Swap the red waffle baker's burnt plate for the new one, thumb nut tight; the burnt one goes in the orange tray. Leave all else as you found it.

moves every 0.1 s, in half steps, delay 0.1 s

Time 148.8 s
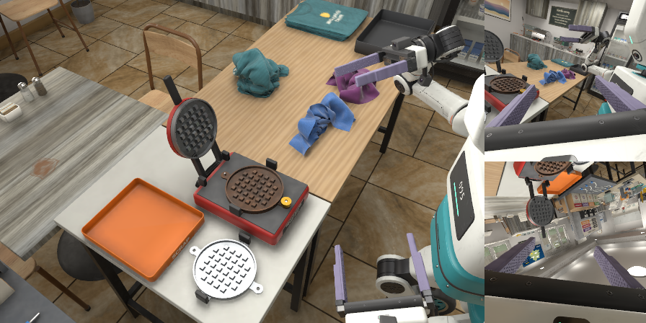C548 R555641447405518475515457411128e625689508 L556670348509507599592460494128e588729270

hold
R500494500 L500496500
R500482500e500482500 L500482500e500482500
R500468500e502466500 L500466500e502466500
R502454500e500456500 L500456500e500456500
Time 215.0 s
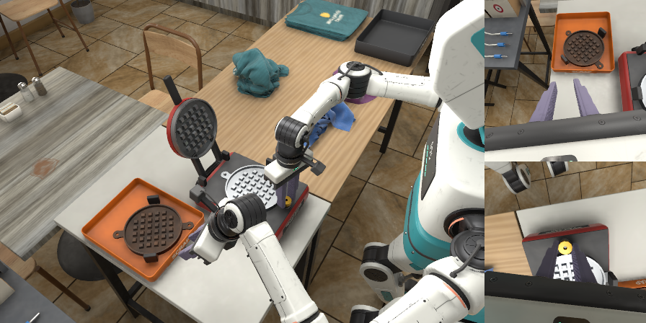C548 R519719410500600500412500453028e566659468 L457697362447582522539500592037e531670290

R500502500500596500510
R500502500500562500500
R500502500500524500500
hold
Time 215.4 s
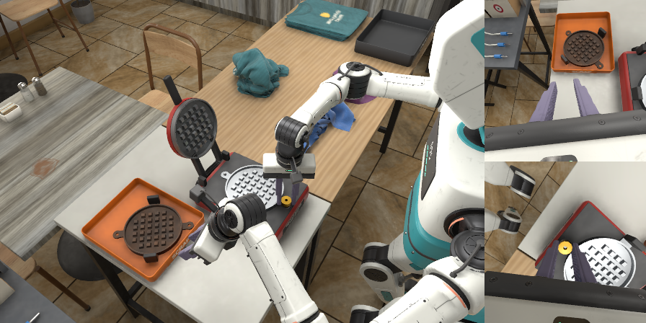C548 R519719410500600500400500509028e566659468 L457697362447582522539500592037e531670290

hold
hold
R500498500
hold
hold
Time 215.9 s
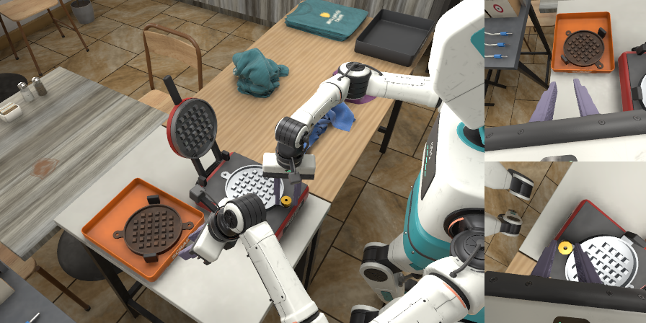C548 R519719410500600500400500509038e566659468 L457697362447582522539500592037e531670290

hold
R500500500500456500500
R500500500500412500500
R500500500500398500500
R500500500500396500500
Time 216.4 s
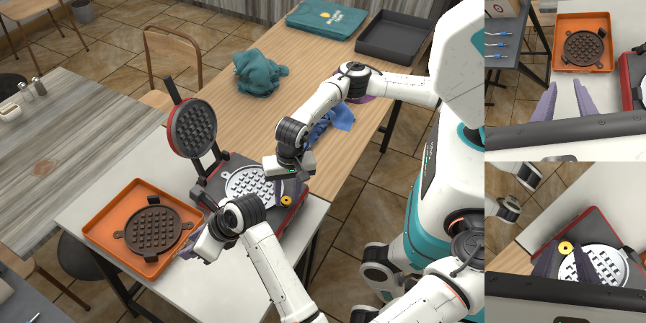C548 R519719410500600500406500467038e566659468 L457697362447582522539500592037e531670290

R500500500500396500500
R500500500500396500500
R500500500500398500500
R500500500500398500500
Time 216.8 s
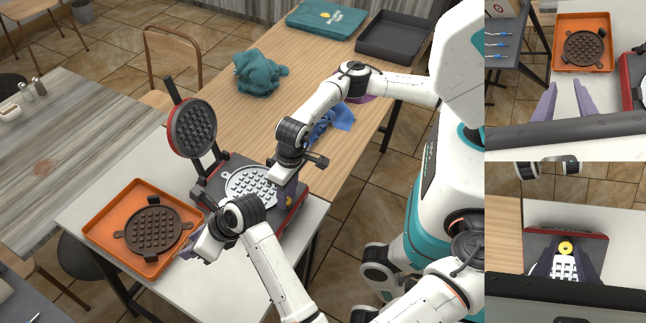C548 R519719410500600500459500409038e566659468 L457697362447582522539500592037e531670290

R500500500500396500500
R500500500502396500500
R500500500502398500500
R500500500500398498500
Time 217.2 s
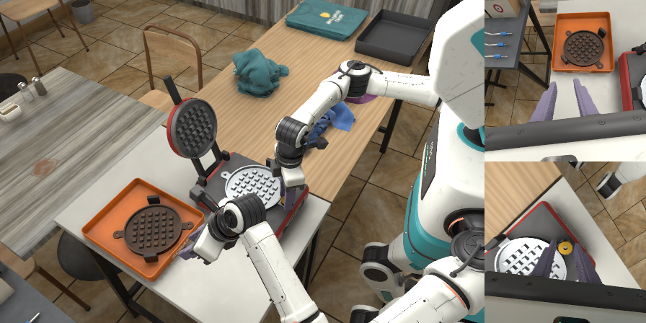C548 R519719410500600500536500407038e566658468 L457697362447582522539500592037e531670290

R500500500500396498500
R500500500500396500500
R500500500500398500500
R500500500500398500500
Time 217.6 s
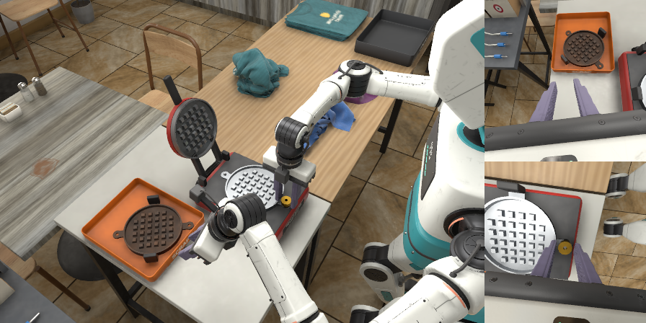C548 R519719410500600500592500461038e566658468 L457697362447582522539500592037e531670290

R500500500500396498500
R500500500500396498500
R500500500500398500500
R500500500500398500500
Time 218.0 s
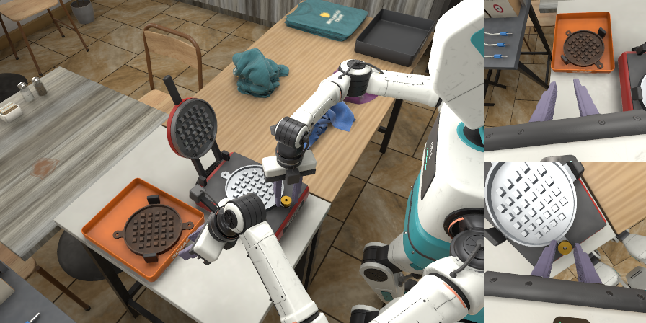C548 R519719410500600500592500539038e566658468 L457697362447582522539500592037e531670290

R500500500500396500500
R500500500500396500500
R500500500500398500500
R500500500502398498500
